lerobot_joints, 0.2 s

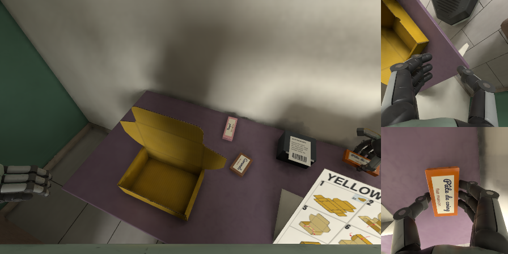R joints 86 79 -102 70 -75 5 118, 426 -656 58, 0 0 -100, 80 -60 0, 50, tips 0 -34 145, 23 33 147, 0 33 147, -23 33 147. L joints 76 118 -76 134 -70 25 40, 275 414 192, 14 -40 -91, -30 86 -42, 50, tips 0 35 145, 23 -33 147, 0 -33 146, -23 -33 146. Torso joints 718. Base. Head 0 52. Camera 128 -1 657, 61 0 -79, 0 -100 0
{"right_j1.pos": 86.2, "right_j2.pos": 79.2, "right_j3.pos": -101.8, "right_j4.pos": 69.8, "right_j5.pos": -75.2, "right_j6.pos": 4.5, "right_j7.pos": 117.8, "right_grip.pos": 40, "right_thumb_x.pos": 0.0, "right_thumb_y.pos": -34.4, "right_thumb_z.pos": 144.7, "right_index_x.pos": 23.0, "right_index_y.pos": 33.3, "right_index_z.pos": 146.6, "right_middle_x.pos": 0.0, "right_middle_y.pos": 33.2, "right_middle_z.pos": 146.8, "right_ring_x.pos": -23.0, "right_ring_y.pos": 33.1, "right_ring_z.pos": 146.9, "left_j1.pos": 76.0, "left_j2.pos": 118.2, "left_j3.pos": -76.5, "left_j4.pos": 134.0, "left_j5.pos": -69.9, "left_j6.pos": 25.1, "left_j7.pos": 40.5, "left_grip.pos": 40, "left_thumb_x.pos": 0.0, "left_thumb_y.pos": 34.9, "left_thumb_z.pos": 145.1, "left_index_x.pos": 23.0, "left_index_y.pos": -32.9, "left_index_z.pos": 146.7, "left_middle_x.pos": 0.0, "left_middle_y.pos": -32.6, "left_middle_z.pos": 146.4, "left_ring_x.pos": -23.0, "left_ring_y.pos": -32.9, "left_ring_z.pos": 146.4, "t1.pos": 717.7, "forward.pos": 0.0, "left.pos": 0.0, "turn_left.pos": 0.0, "pan.pos": 0.0, "tilt.pos": 52.1}

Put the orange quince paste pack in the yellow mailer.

{"right_j1.pos": 89.0, "right_j2.pos": 80.1, "right_j3.pos": -99.7, "right_j4.pos": 71.5, "right_j5.pos": -80.1, "right_j6.pos": 3.1, "right_j7.pos": 118.3, "right_grip.pos": 28, "right_thumb_x.pos": 0.0, "right_thumb_y.pos": -19.2, "right_thumb_z.pos": 141.5, "right_index_x.pos": 23.0, "right_index_y.pos": 24.4, "right_index_z.pos": 145.3, "right_middle_x.pos": 0.0, "right_middle_y.pos": 24.3, "right_middle_z.pos": 145.4, "right_ring_x.pos": -23.0, "right_ring_y.pos": 24.0, "right_ring_z.pos": 145.6, "left_j1.pos": 76.0, "left_j2.pos": 118.2, "left_j3.pos": -76.5, "left_j4.pos": 134.0, "left_j5.pos": -70.0, "left_j6.pos": 25.0, "left_j7.pos": 40.5, "left_grip.pos": 39, "left_thumb_x.pos": 0.0, "left_thumb_y.pos": 34.9, "left_thumb_z.pos": 145.2, "left_index_x.pos": 23.0, "left_index_y.pos": -32.9, "left_index_z.pos": 146.8, "left_middle_x.pos": 0.0, "left_middle_y.pos": -32.4, "left_middle_z.pos": 146.5, "left_ring_x.pos": -23.0, "left_ring_y.pos": -32.7, "left_ring_z.pos": 146.5, "t1.pos": 717.7, "forward.pos": -0.1, "left.pos": 0.2, "turn_left.pos": 0.0, "pan.pos": 0.0, "tilt.pos": 52.1}
